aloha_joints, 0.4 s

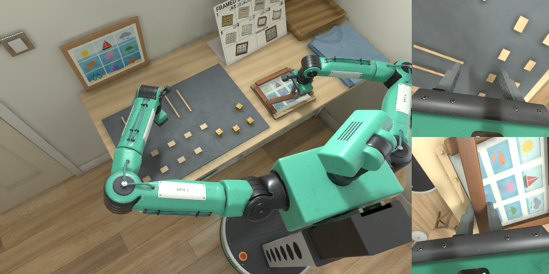R joints 85 44 -85 116 87 -93 -20, 510 -168 80, 1 0 -100, 100 3 1, 23. L joints -35 111 30 105 105 -79 -38, 511 483 129, 0 -1 -100, -89 -45 1, 70. Torso joints 554. Base. Camera -68 481 1188, 40 -15 -91, -29 -96 3
[-0.615, 1.929, 0.519, 1.841, 1.830, -1.373, -0.662, 0.63, 1.489, 0.768, -1.484, 2.025, 1.522, -1.620, -0.345, 0.21, 0.554, 0.000, 0.000, 0.000]

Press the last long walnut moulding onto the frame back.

[-0.618, 1.931, 0.519, 1.839, 1.831, -1.372, -0.663, 0.63, 1.435, 0.904, -1.502, 2.099, 1.474, -1.582, -0.595, 0.14, 0.554, 0.000, 0.000, 0.000]
